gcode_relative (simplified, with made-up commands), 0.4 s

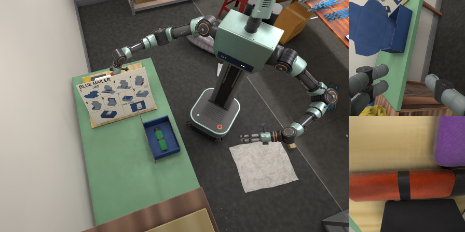R 493 -717 803, 29 -23 -93, 62 79 0, 126, tips 0 -102 126, 12 103 129, -12 102 129. L 470 261 931, 43 -81 -41, -48 18 -86, 46, tips 0 32 145, 12 -31 146, -12 -31 147. Base. Camera 1015 104 2038, -37 -21 -90, -53 85 2

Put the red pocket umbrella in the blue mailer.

T1 G91 G1 X-0.2 Y0.1 Z-18.6 A0.1 B0.1 C0.2 S126.1
T2 G91 G1 X0.0 Y0.0 Z0.0 A0.0 B0.0 C0.0 S46.0
